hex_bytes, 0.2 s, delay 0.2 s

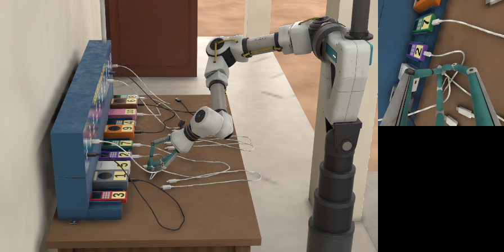R -134 1022 1969, -68 70 22, 66 72 -21, 5, tips 0 -3 196, 12 2 198, -11 2 199. Base. Camera 1052, 0 40 91, 100 0 0

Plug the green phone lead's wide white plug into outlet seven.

8E96CD7C09129008B8F638008137F6800800800800800800800800800
